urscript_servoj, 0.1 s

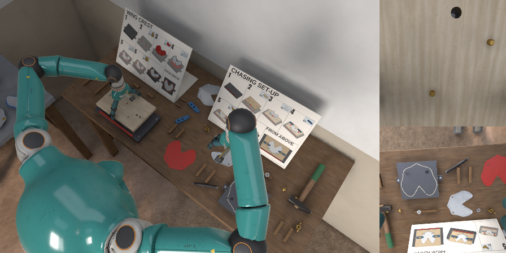R joints 117 85 -70 99 117 -110 -43, 410 -305 380, 0 2 -100, 1 100 2, 126, tips 0 -75 146, 12 74 147, -12 74 147. L joints 85 76 -78 111 -88 77 -127, 438 273 85, -1 -1 -100, -100 0 1, 126, tips 0 85 139, 12 -83 141, -12 -83 141. Torso joints 468. Base. Camera 60 -440 1266, 35 30 -88, 62 -78 -2
servoj([2.0425, 1.4834, -1.2287, 1.7291, 2.0437, -1.9194, -0.7584]) # right
rq_move(0) # right
set_thumb([0.000, -0.075, 0.146]) # right
set_index([0.012, 0.074, 0.147]) # right
set_middle([-0.012, 0.074, 0.147]) # right
servoj([1.4796, 1.3307, -1.3554, 1.9357, -1.5378, 1.3477, -2.2125]) # left
rq_move(0) # left
set_thumb([0.000, 0.085, 0.139]) # left
set_index([0.012, -0.083, 0.141]) # left
set_middle([-0.012, -0.083, 0.141]) # left
set_torso([0.468])
set_base([0.000, 0.000, 0.0000])

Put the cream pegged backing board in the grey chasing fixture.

servoj([2.0424, 1.4839, -1.2286, 1.7303, 2.0441, -1.9191, -0.7578]) # right
servoj([1.4793, 1.3179, -1.3623, 1.9325, -1.5548, 1.3522, -2.2006]) # left
rq_move(1) # left
set_thumb([0.000, 0.053, 0.150]) # left
set_index([0.012, -0.055, 0.150]) # left
set_middle([-0.012, -0.055, 0.150]) # left
